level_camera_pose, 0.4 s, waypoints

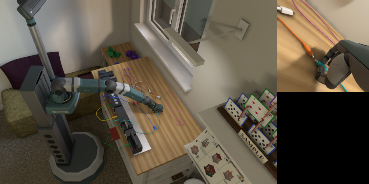R 234 1574 1148, 2 100 -3, 98 -2 21, 0, tips 18 34 106, 19 55 108, 7 44 72. Base. Camera 2351, 3 75 66, 100 -4 0
R558893537502600497598498521000t500500500i500500500m500500500 B500500500

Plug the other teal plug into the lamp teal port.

R559893537501600505600499509000t500504498i501495498m500500496
